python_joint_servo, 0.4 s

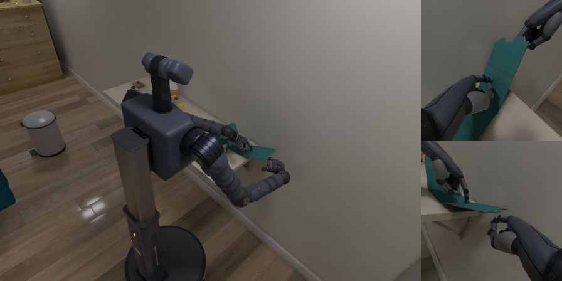R joints 20 20 2 62 77 -53 -60, 616 -265 879, 23 41 -88, 82 41 40, 0, tips 33 78 95, 29 110 121, 5 40 64, -10 37 59, -22 38 54. L joints 50 8 -77 72 17 -55 55, 593 -69 905, 8 -3 -100, -94 33 -8, 0, tips 33 -78 94, 29 -110 121, 5 -40 64, -10 -38 59, -22 -37 55. Torso joints 844. Base. Camera -491 -709 2008, 59 49 -64, 68 -73 6
right.servo_j([0.348, 0.342, 0.031, 1.081, 1.350, -0.922, -1.048])
right.gripper.move(0.000)
right.move_thumb(0.033, 0.078, 0.095)
right.move_index(0.029, 0.110, 0.121)
right.move_middle(0.005, 0.040, 0.064)
right.move_ring(-0.010, 0.037, 0.059)
right.move_little(-0.022, 0.038, 0.054)
left.servo_j([0.879, 0.135, -1.344, 1.258, 0.304, -0.966, 0.961])
left.gripper.move(0.000)
left.move_thumb(0.033, -0.078, 0.094)
left.move_index(0.029, -0.110, 0.121)
left.move_middle(0.005, -0.040, 0.064)
left.move_ring(-0.010, -0.038, 0.059)
left.move_little(-0.022, -0.037, 0.055)
torso.move(0.844)
base.move(0.000, 0.000, 0.000)

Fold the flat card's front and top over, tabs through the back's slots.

right.servo_j([0.351, 0.341, 0.031, 1.073, 1.352, -0.923, -1.052])
right.move_index(0.029, 0.109, 0.121)
left.servo_j([0.860, 0.100, -1.376, 1.166, 0.273, -0.893, 0.991])
left.move_thumb(0.033, -0.078, 0.095)
left.move_little(-0.022, -0.038, 0.055)
torso.move(0.845)
